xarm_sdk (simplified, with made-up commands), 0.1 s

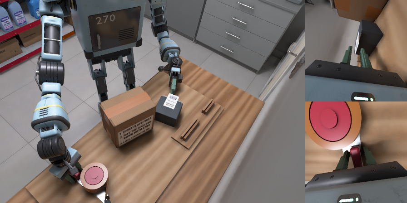R 615 -405 27, 20 15 -97, 57 -82 -1, 43. L 423 173 90, 82 -57 0, 0 0 -100, 25. Base. Camera 1008 -331 938, -52 34 -78, 46 88 8
right.set_servo_cartesian([614.7, -404.6, 27.4, -179.5, -14.6, 34.8])
right.set_gripper_position(334)
left.set_servo_cartesian([422.9, 172.7, 90.2, -90.1, 0.2, -125.0])
left.set_gripper_position(192)
base.move(0.0, 0.0, 0.0)

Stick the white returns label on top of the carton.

right.set_servo_cartesian([615.0, -405.1, 28.3, -179.4, -14.8, 34.7])
right.set_gripper_position(368)
left.set_servo_cartesian([440.2, 161.7, 88.2, -90.2, 0.3, -125.1])
left.set_gripper_position(177)
base.move(0.1, -0.2, 0.0)
